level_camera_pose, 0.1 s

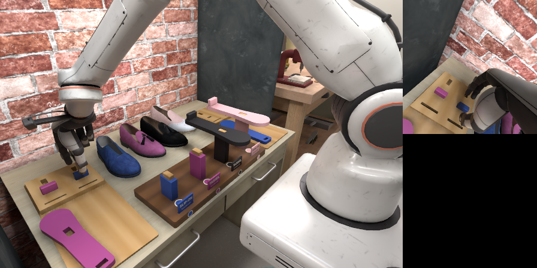R -376 420 591, 0 100 0, -71 0 70, 52, tips 21 30 177, 34 103 178, 9 103 178, -14 57 94, -30 56 85. Base. Camera 495, 0 48 88, 100 0 0
R406605398500600500429500570052t500500500i500500500m500500500r500500500l500500500 B500500500

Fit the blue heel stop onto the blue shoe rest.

R406605398500600499429500570052l501500500
